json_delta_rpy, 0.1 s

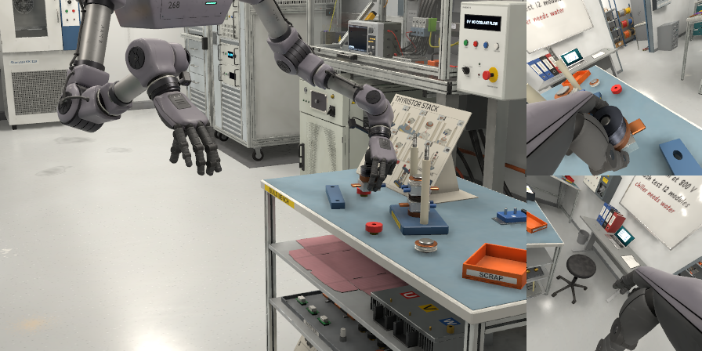R 502 -368 313, 0 0 -100, 100 0 0, 96, tips 15 -12 123, 26 105 124, 5 106 125, -16 106 122, -40 102 103. L 325 427 79, -14 -20 -97, -82 57 0, 46, tips 15 -17 124, 23 -78 126, 5 -78 126, -12 -43 56, -28 -40 51. Base. Camera 1616 -1283 657, -69 68 -25, 71 71 -1

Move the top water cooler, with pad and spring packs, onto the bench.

{"left": {"position": {"x": -4.7, "y": 12.3, "z": -14.5}, "rotation": {"roll": -0.1, "pitch": 0.0, "yaw": 0.8}, "grip": 0.33}}
